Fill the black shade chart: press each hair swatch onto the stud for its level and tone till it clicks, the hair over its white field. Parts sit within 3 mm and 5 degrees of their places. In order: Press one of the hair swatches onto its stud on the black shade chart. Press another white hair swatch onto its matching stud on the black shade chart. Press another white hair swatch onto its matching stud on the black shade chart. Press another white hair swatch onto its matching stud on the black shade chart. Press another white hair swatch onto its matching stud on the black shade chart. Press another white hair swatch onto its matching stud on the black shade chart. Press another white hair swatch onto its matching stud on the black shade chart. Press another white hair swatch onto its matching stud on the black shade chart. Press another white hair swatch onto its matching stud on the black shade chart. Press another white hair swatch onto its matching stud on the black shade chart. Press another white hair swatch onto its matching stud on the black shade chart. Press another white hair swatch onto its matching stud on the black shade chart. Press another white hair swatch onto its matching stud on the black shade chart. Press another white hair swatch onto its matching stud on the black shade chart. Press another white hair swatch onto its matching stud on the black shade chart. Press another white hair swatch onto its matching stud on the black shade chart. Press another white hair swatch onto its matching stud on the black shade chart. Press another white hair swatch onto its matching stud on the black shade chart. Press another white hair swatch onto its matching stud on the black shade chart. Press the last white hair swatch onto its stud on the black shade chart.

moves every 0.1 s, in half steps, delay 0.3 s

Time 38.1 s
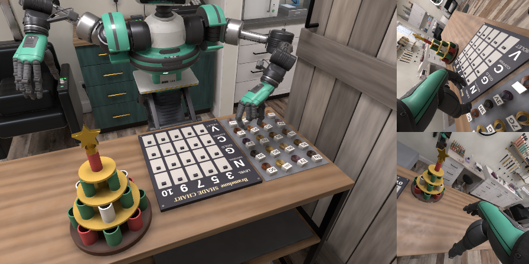C537 R390590427500600500496500400096t515488623i521606624m504606625r487607622l472604602e349551525 L543628434509597477593500536041t515482624i524425625m506425625r490460566l479461560e583593530

hold
hold
hold
R500500500 L500498500
R500504500
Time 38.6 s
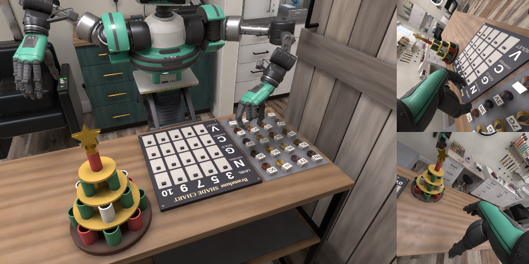C537 R390590427500600500496500400096t515488623i521606624m504606625r487607622l472604602e349551525 L543628434509597477593500536041t515482624i524425625m506425625r490460566l479461560e584582531

R500510500e496520496 Le502506498
R500518500e495536491 L500498500e504512498
R500524498e495544491 Le504518498
R500526498e499542494 L500494500e504520498
R500532500e501546494 L500496502e506526497
R500536500e500550496 Le507528495
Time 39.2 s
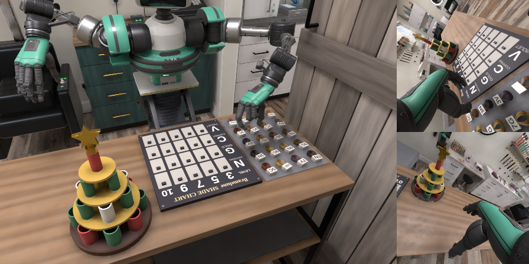C537 R390593427500600500496500400096t515488623i521606624m504606625r487607622l472604602e348555524 L543628434509597477593500536041t515482624i524425625m506425625r490460566l479461560e584584531

R500538500e502552496 Le507530495
R500540500e502552496 Le507532493
R500542500502500500500e504552496 Le507532491
R500542500e506552499 L500496500e507532491
R500542500e506556499 Le507536489
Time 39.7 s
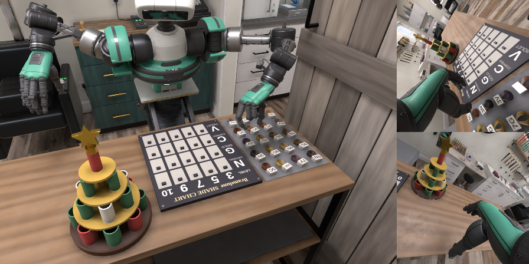C537 R391603426500600500496500400096t515488623i521606624m504606625r487607622l472604602e348568523 L543628434509597477593500536041t515482624i524425625m506425625r490460566l479461560e586591530

R500538500e506558501 Le505538488
R500536502e506558501 Le505538486
R500534502e506552501 Le505534486
R500530502e506546501 L500498500e503528488
R498524502e504538500 L500500500e503522490
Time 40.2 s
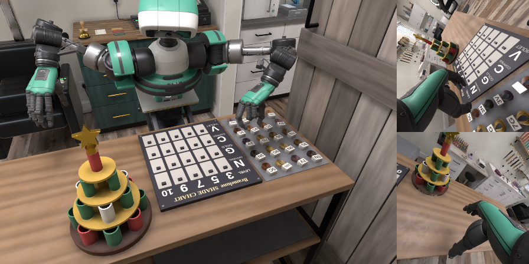C537 R391614426500600501496501400096t515488623i521606624m504606625r487607622l472604602e349582522 L543628434509597477593500536041t515482624i524425625m506425625r490460566l479461560e587600527

R498518502e502532500 Le503520492
R500512502e500524500 L498500500
R500506502498500500500e498516500
R500500502e498508502 L500502500
hold
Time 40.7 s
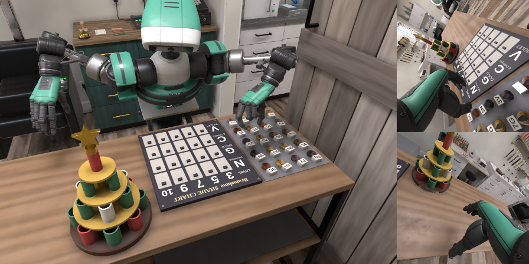C537 R390621426500600501496501400096t515488623i521606624m504606625r487607622l472604602e350594522 L543628434509597476593500536041t515482624i524425625m506425625r490460566l479461560e588607525

hold
hold
E501500
E514495
E541486
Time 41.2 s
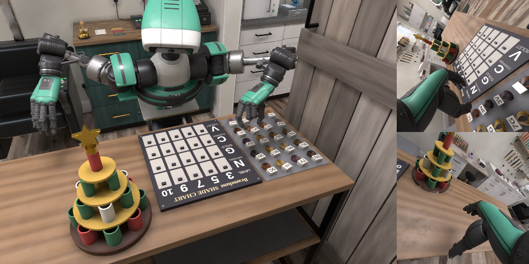C537 R390621427500600500497500400096t515488623i521606624m504606625r487607622l472604602e350596523 L543628434509597477593500536041t515482624i524425625m506425625r490460566l479461560e589608524

E571476
E589470
E585471
E559480
hold
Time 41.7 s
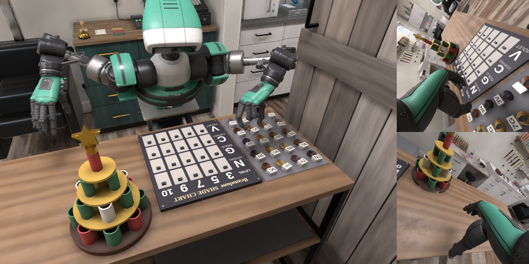C537 R390621427500600500497500400096t515488623i521606624m504606625r487607622l472604602e350596523 L543628434509597477593500536041t515482624i524425625m506425625r490460566l479461560e589608524

hold
hold
hold
hold
hold
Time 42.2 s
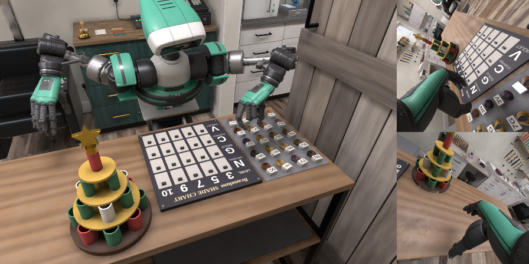C537 R390621427500600500497500400096t515488623i521606624m504606625r487607622l472604602e350596522 L543628434509597477593500536041t515482624i524425625m506425625r490460566l479461560e589608524

L510506487502500501500
L518514473
L527528458503498502500
L535538447503498502500
L539550440503498502500
L540554438504498500500
L538556441504496500500e478512455
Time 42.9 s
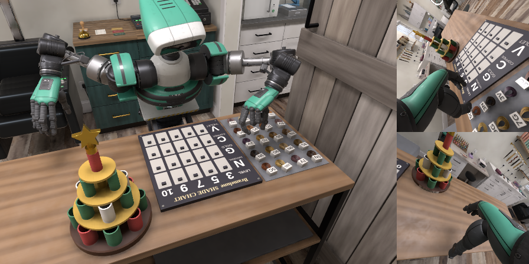C537 R390621427500600500497500400096t515488623i521606624m504606625r487607622l472604602e350596522 L546631429508597478593500536041t515482624i524425625m506425625r490460566l479461560e587610521

L534556448503496502500e478512458
L526548462502498501500
L517540475502498501500
L510520487
hold
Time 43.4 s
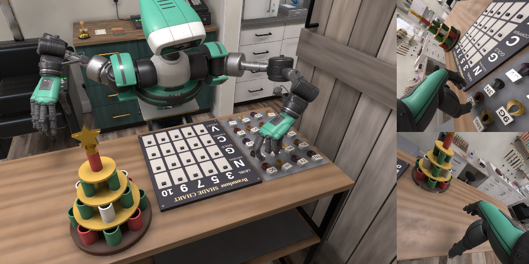C537 R390622427500600500497500400096t515488623i521606624m504606625r487607622l472604602e350596522 L556645413507598483592500539041t515482624i524425625m506425625r490460566l479461560e582614509

L500498500
hold
hold
L500504500
L500508500500498500500
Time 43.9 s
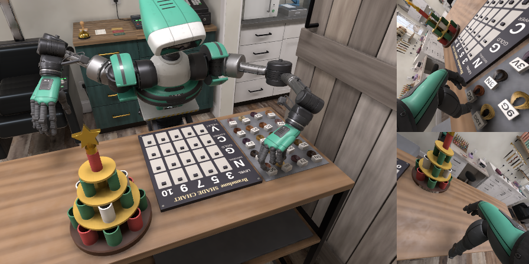C537 R390621427500600500497500400096t515488623i521606624m504606625r487607622l472604602e350596522 L559650410506598484592501539041t515482624i524425625m506425625r490460566l479461560e580616505

L500512500501496498500
L500512500499496497500
L499512502
L499510502500498500500
L500510500
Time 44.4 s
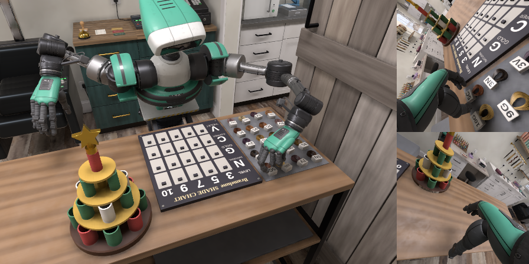C537 R390622427500600500497500400096t515488623i521606624m504606625r487607622l472604602e350596522 L559652409507598484591500541041t515482624i524425625m506425625r490460566l479461560e580616506

L500510500
L500512500
L502512501
L502512501
L500510500
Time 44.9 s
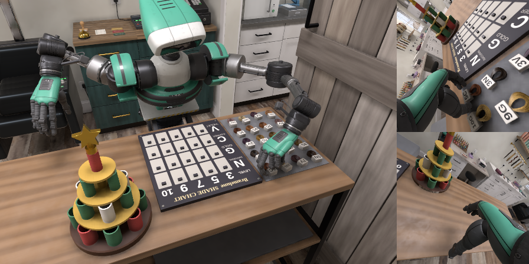C537 R390622427500600500497500400096t515488623i521606624m504606625r487607622l472604602e350596522 L559655409508598484591500542041t515482624i524425625m506425625r490460566l479461560e581618506

L500500500
hold
Li500499500
Li500499500
Li500499501
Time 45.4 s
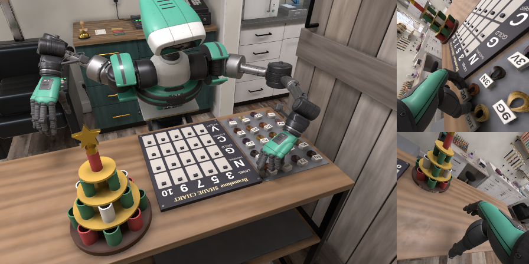C537 R390622427500600500497500400096t515488623i521606624m504606625r487607622l472604602e350596522 L559657410508598484591500542041t515482624i523425625m506425625r490460566l479461560e581619507

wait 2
L499498502t500494500i500505500m500505500
L498494503499500502500t500489500i500506499m500511500
L500492504
Lt500497500i500505500m500504500
Lt500503500m500499500
Li500503501
Lt500498500i500500499m500502500
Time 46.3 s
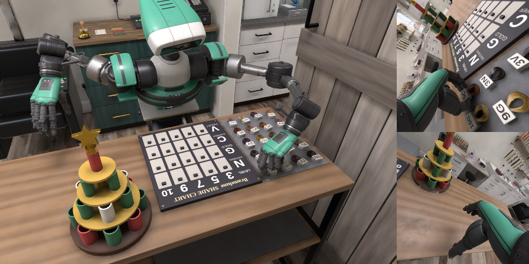C537 R390622427500600500497500400096t515488623i521606624m504606625r487607622l472604602e350596522 L559656410507598483591501542027t515474624i523431625m506433625r490460566l479461560e582619507

Lt500493499i500501499m500504499r500500498l500500498
Lt501490499i500502499m500505499r500500497l501500497
Lt500492498i500503499
Li499504499m500505498r500500497l501499497
L500488500t500493498i499505499r500500497
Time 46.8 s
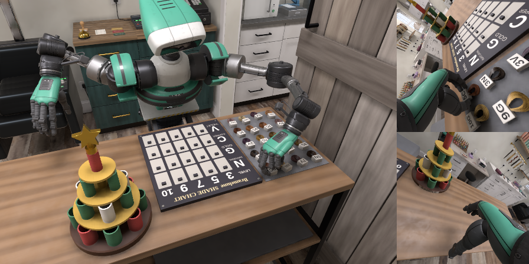C537 R390622427500600500497500400096t515488623i521606624m504606625r487607622l472604602e350596522 L559656410507598483591501542026t515475624i524433625m506434625r490460566l479461560e582619507

L500472500l500500498
L486462508i500504500r500500497l500500498
L463462520500502500500
L440468532r500499497l500499498
L423474541500502500500
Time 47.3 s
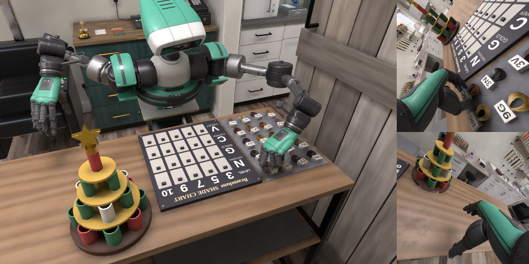C537 R390622427500600500497500400096t515488623i521606624m504606625r487607622l472604602e350596522 L559653410507598483591501542024t515473624i523434625m506435625r490460561l479460555e582618507

L416482546502504501500r500499498l500499498e510484522
L413486547502504501500
L412490549500504500500r500499498l500499498
L413494547500504500500
L413494547
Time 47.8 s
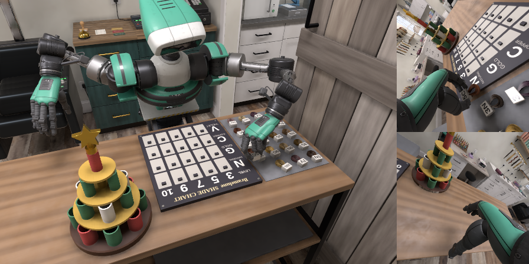C537 R390622427500600500497500400096t515488623i521606624m504606625r487607622l472604602e350596522 L543646419507598483592500540024t515474624i524434625m506435625r490459558l478459553e584614512

L412498549502504501500e499486502
L412500549e497484498
L412504549501504503500e493488492
L417508544499504502500
L426516540500504500500
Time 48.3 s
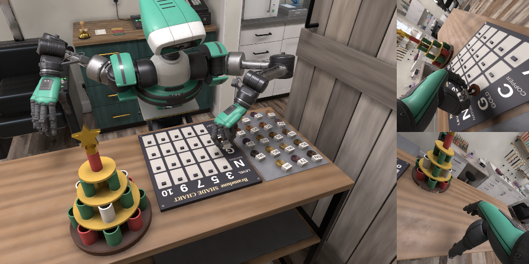C537 R390622427500600500497500400096t515488623i521606624m504606625r487607622l472604602e350596522 L520644431507598483593500537024t515474624i524434625m506435625r490458556l478458551e585612514

L440518532
L459524523502502501500
L480520511
L494510503499502502500
hold
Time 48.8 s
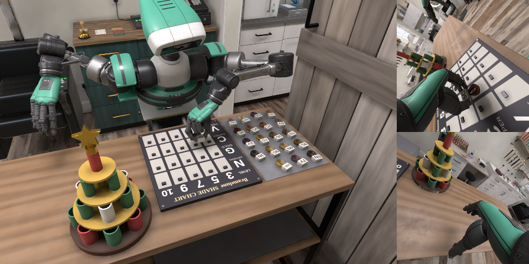C537 R390622427500600500497500400096t515488623i521606624m504606625r487607622l472604602e350596522 L499648442507598483594500535024t515474624i524434625m506435625r490458556l478458551e583609511

hold
L503502499t501490498i499505498m500505499r499499500
L504506498500502500500t501487497i499506498m500506498
L501508494t501486497m500507498
L498508492
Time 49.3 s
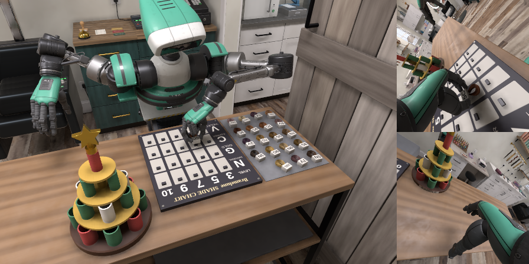C537 R390622427500600500497500400096t515488623i521606624m504606625r487607622l472604602e350596522 L497650444506598483594500534024t515474624i524434625m506435625r490458556l478458551e582610510

L498512496
L499514502
hold
hold
L502504501
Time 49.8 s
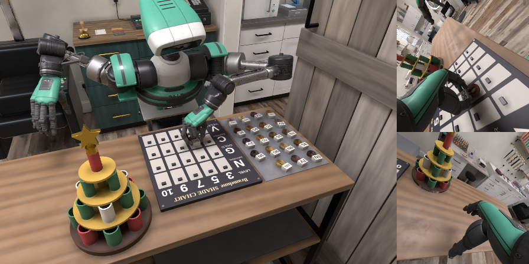C537 R390622427500600500497500400096t515488623i521606624m504606625r487607622l472604602e350596522 L497653443505598483594500533023t515473624i523435625m506435625r489457556l478458551e582611509

hold
Lt501490498i500505499m500505499
L502502501t500497499i500502499m500502499
L502500501t500501500i500499500m500499500
Lt500501500i500499500m500499500
L500498500t500502500i500498500m500498500
Lt500502500i500497500m500498500e499490502
L500494500501500498500t500505500i500495500m500494500r500501501l500501501
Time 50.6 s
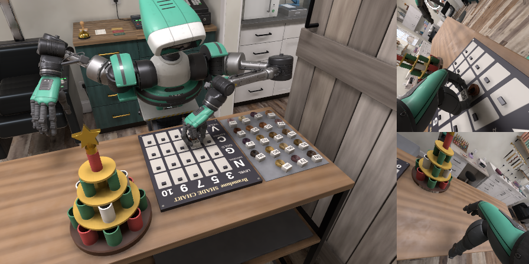C537 R390622427500600500497500400096t515488623i521606624m504606625r487607622l472604602e350596522 L497653443505598483594501533026t515474624i524433625m506433625r489457556l478458551e582612510

L499482502502500497500r500501504
L500472500502500492500l501502505
L517472498505500487500r500501507l501501503
L532482500506500485500l500500504
L531494502505500487500r500501505l501501504
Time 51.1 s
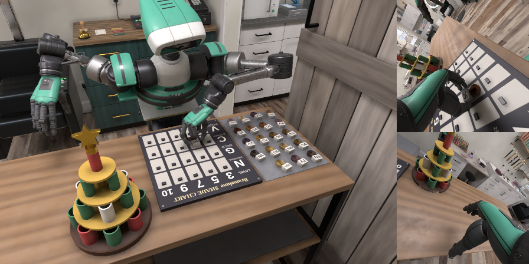C537 R390622427500600500497500400096t515488623i521606624m504606625r487607622l472604602e350596522 L497651443507598484594498533036t515479624i524428625m506427626r490458558l478459552e582610509

L522504501503500490500r500500502l501501504
L512514500r500500502
L503520499
L500528500l500500501
L502540501i500498501
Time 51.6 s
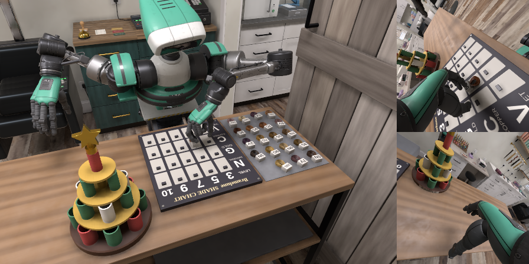C537 R390622427500600500497500400096t515488623i521606624m504606625r487607622l472604602e350596522 L503649443518598488594487533037t515480624i524428625m506427626r490459565l479461558e581607509

L504540500502500497500i501495502
Li501493503
Li502491504
L511536502i502489504
L511530502i503488504
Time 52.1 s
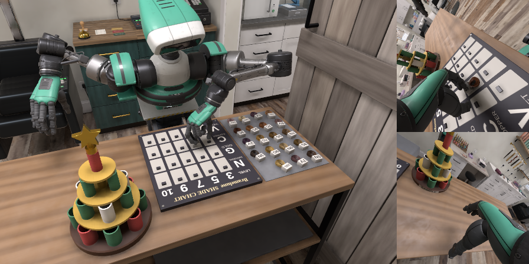C537 R390622427500600500496500400096t515488623i521606624m504606625r487607622l472604602e350596523 L502650443516598486594489533034t515480624i522433623m506427625r490459566l478461560e581608509

L511506502i503487504e497492498
L513478498i503486504e496482500
L529464489502498497500i503488503e500484507
L551460479498496499500i501498500e508488518
L574472471497492501500i499506499
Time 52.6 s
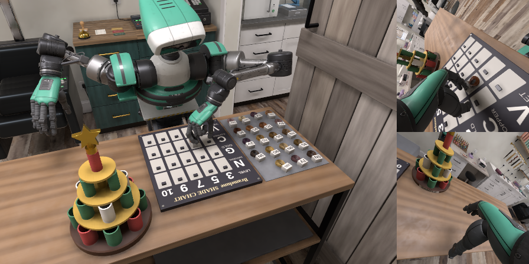C537 R390622427500600500497500400096t515488623i521606624m504606625r487607622l472604602e350596522 L504649443517598488594488533037t515480624i524428626m506427626r490459566l478461560e581608509

L589484466498490503500i498508498
L595494463498490503500
L595496460498490503500
L592498461498490503500
L593500463498490503500
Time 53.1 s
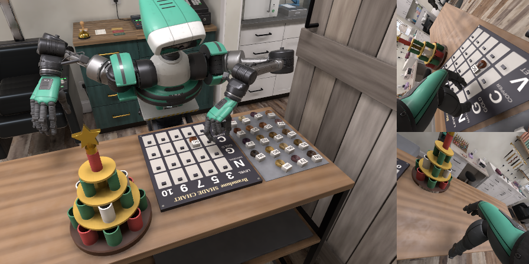C537 R390621427500600500497500400096t515488623i521606624m504606625r487607622l472604602e350596523 L521642436516598488592490538038t515480624i524426626m506427626r490459566l478461560e584607514

L593500463497490505500e506506510
L593502463497490505500
L593506463496490502500
L593510463496490502500
L587512465498490503500
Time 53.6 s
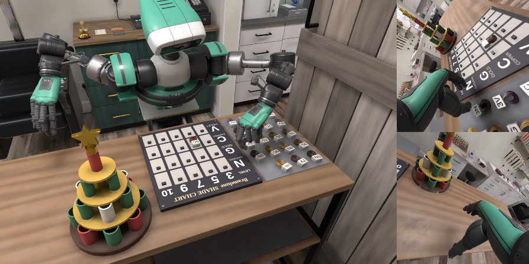C537 R390621427500600500497500400096t515488623i521606624m504606625r487607622l472604602e350596523 L545642426512598487588495547038t515480624i524427626m506427626r490459566l478461560e586611517

L581514468498490503500
L563518474498490503500
L545520482497492501500
L521512491
L505504499
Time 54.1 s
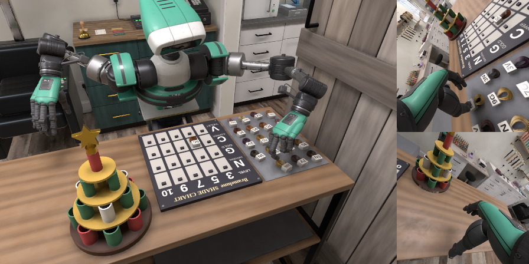C537 R390622427500600500497500400096t515488623i521606624m504606625r487607622l472604602e350596523 L568645416510599486584499555038t515480624i524427626m506427626r490459566l478461560e586614515

L500498500500500500500
hold
hold
L499522502e503502506
L499542502t500498500i500503500m500503500e506510510
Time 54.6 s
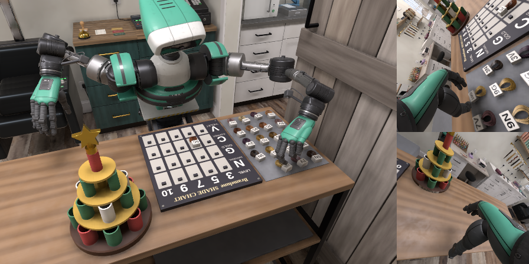C537 R390621427500600500497500400096t515488623i521606624m504606625r487607622l472604602e350596523 L572647415510599486582500557038t515480624i524427626m506427626r490459566l478461560e585616514

L502544501t500492500i500506500m500505500e505514507
L500534500t500491500m500506500
L500518500t500496500i500503500m500506500
Lt500496500i500499500m500505500
Lt500499499i500503499m500501499r500500499
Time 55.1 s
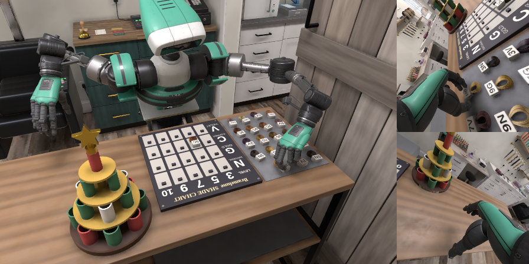C537 R390622427500600500497500400096t515488623i521606624m504606625r487607622l472604602e350596522 L572654414509598485582501557031t515476624i524430626m506430626r490459566l478461560e586617515

L505512503501500498500t501495499i499505499m500502499r500500497l501499498
Lt501495498m500503499l501500497
Lt501494499i499505499r500500497
Lt500497499i500503499m500502500l500500499
Lt500499500i500501500m500501500r500500501l500500501
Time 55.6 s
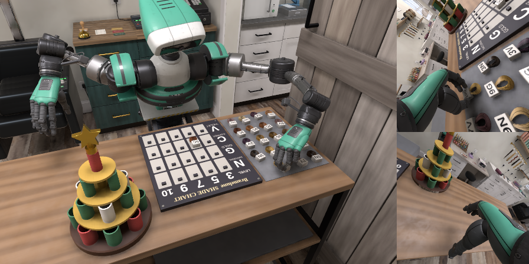C537 R390622427500600500497500400096t515488623i521606624m504606625r487607622l472604602e350596522 L572655414510598484582501557023t515471624i524432625m506434624r490459565l479461559e586618515

L505508503t500501500i500499500m500499500
L505506503t500502500i500498500m500498500
Lt500503500i500498500m500498500
L502504501t500504500i500498500m500497500
L502498501t500504500i500497500m500497501
L502484501m500496501
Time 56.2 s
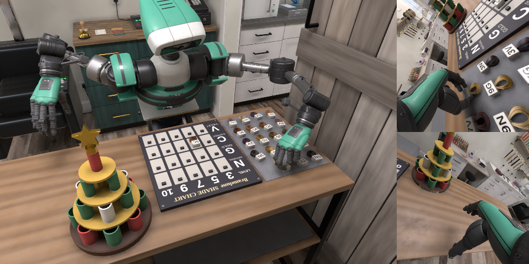C537 R390622427500600500497500400096t515488623i521606624m504606625r487607622l472604602e350596522 L572655415510598484582501557025t515471624i524430625m506432623r490460564l479461558e586618515

L501468498i500499500
L502466501502498501500t500502501i500501500m500499501r500500501l500500501
L503474502503498499500t500503501i500501500
L503486502m500500501r500500501l500500501
L502494501r500500501
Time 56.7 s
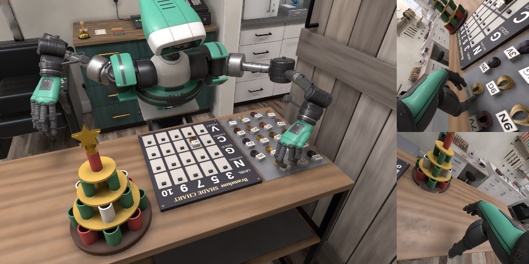C537 R391621427500600500497500400096t515488623i521606624m504606625r487607622l472604602e350596522 L572651415510598485582500557033t515476624i524427625m506428624r490460564l479461558e586617515

Lm500499500
Lt500501500
hold
L497508501499502502500
L493516500499504502500
L491520499500504500500
L491520499500504500500t501497500i500503500m500502500
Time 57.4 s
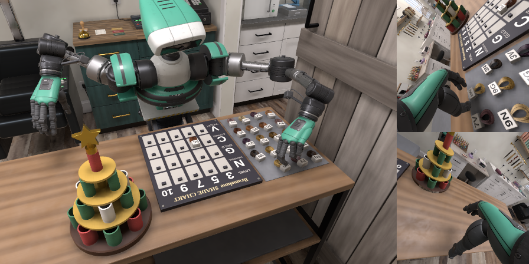C537 R390622427500600500497500400096t515488623i521606624m504606625r487607622l472604602e350596522 L573648415510598486582500557036t514479625i524428625m506427625r490460566l478461559e585615514

L496526500t501494500i500505500m500504500
L500526500i500505500
L502518501t500495500i500505500m500504500
Lt500496500i500505500m500504500
Lt499500500i500501500m500504501
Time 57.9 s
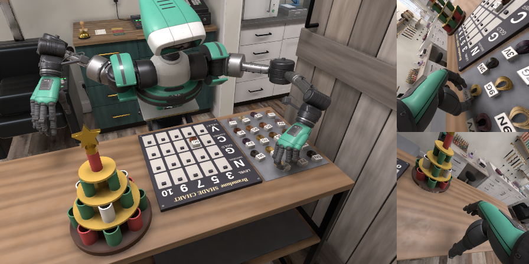C537 R390622427500600500497500400096t515488623i521606624m504606625r487607622l472604602e350596522 L571654415509599486584500555030t515475625i524431625m506430625r490460566l478461559e586618514

Lt500498499i500501499m501500500
L500500500t501493498i499503499m500501499r500500499l501500499
Lt501489497i499504499m500502498r500500497l501500497
L500496500t501491498
L500482500i500505499r500500497e498484499
L493466500m500503499r500500497l501499498e498480496
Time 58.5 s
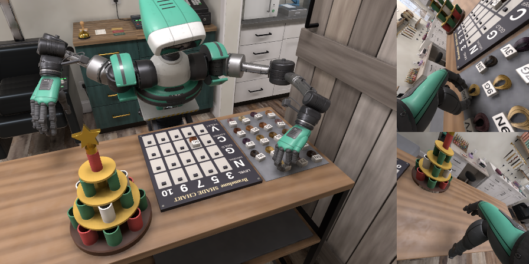C537 R390622427500600500497500400096t515488623i521606624m504606625r487607622l472604602e350596522 L571656415509599486584500555025t515473624i524433625m506432625r490460566l478461559e586619514

L468460500500502500500l501499498e497484498
L440466500500504500500r500500497l500499498e496488495
L413474498500506500500e493488492
L395480497499506502500r500499497l500500498e491488488
L387486500499508502500e488486481
